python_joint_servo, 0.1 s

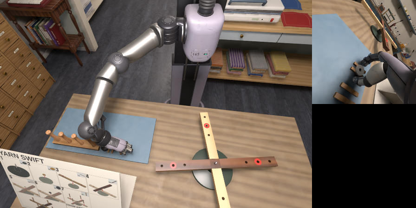R joints 85 52 72 42 -37 -77 -101, 539 -351 25, 0 0 -100, 20 98 0, 44, tips 13 11 104, 20 68 105, 6 67 105, -9 34 56. Torso joints 777. Base. Camera 786 -155 756, -56 -7 -83, -6 100 -5
arm.servo_j([1.475, 0.909, 1.257, 0.732, -0.648, -1.336, -1.759])
arm.gripper.move(0.044)
arm.move_thumb(0.013, 0.011, 0.104)
arm.move_index(0.020, 0.068, 0.105)
arm.move_middle(0.006, 0.067, 0.105)
arm.move_ring(-0.009, 0.034, 0.056)
torso.move(0.777)
base.move(0.000, 0.000, 0.000)

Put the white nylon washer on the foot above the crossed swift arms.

arm.servo_j([1.471, 0.906, 1.257, 0.729, -0.646, -1.334, -1.762])
arm.gripper.move(0.042)
arm.move_thumb(0.013, 0.013, 0.104)
arm.move_index(0.020, 0.066, 0.105)
arm.move_middle(0.006, 0.065, 0.105)
